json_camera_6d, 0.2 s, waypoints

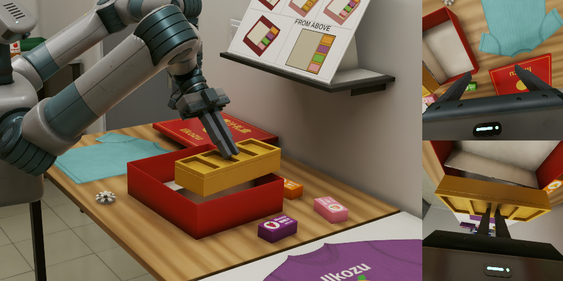R 46 28 1565, 47 85 -25, 73 -21 64, 14. L -74 -127 1862, -2 94 33, -43 -31 85, 128. Base. Camera 714, 2 -94 -33
{"right": {"position": [0.046, 0.028, 1.565], "rotation": [-0.493, 0.483, 0.724, 0.735, -0.214, 0.643], "gripper": 0.014}, "left": {"position": [-0.074, -0.127, 1.862], "rotation": [-0.903, 0.126, -0.411, -0.429, -0.310, 0.848], "gripper": 0.128}, "base": [0.000, 0.000, 0.000]}

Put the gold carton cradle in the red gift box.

{"right": {"position": [0.044, 0.037, 1.555], "rotation": [-0.438, 0.471, 0.766, 0.799, -0.187, 0.572], "gripper": 0.009}, "left": {"position": [-0.074, -0.127, 1.862], "rotation": [-0.903, 0.126, -0.410, -0.429, -0.309, 0.849], "gripper": 0.128}, "base": [0.000, 0.000, 0.000]}
